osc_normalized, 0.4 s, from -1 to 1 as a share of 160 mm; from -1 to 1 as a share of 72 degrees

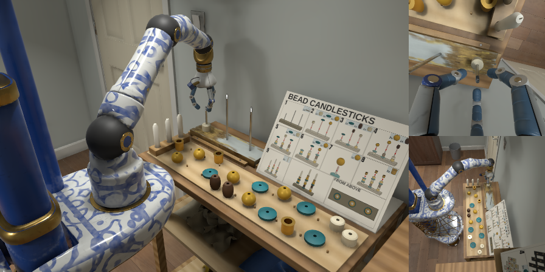R 594 244 146, 1 1 -100, 29 96 1, 45, tips 0 -30 146, 26 15 147, -26 15 147. Base. Camera -252 -702 688, 58 66 -47, 74 -67 -4

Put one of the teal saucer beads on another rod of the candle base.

[-0.251, -0.210, 0.080, 0.000, 0.003, -0.123, 0.07, 0.000, -0.023, 0.000, 0.028, 0.011, -0.003, -0.027, 0.012, 0.000, 0.000, 0.000, 0.000]
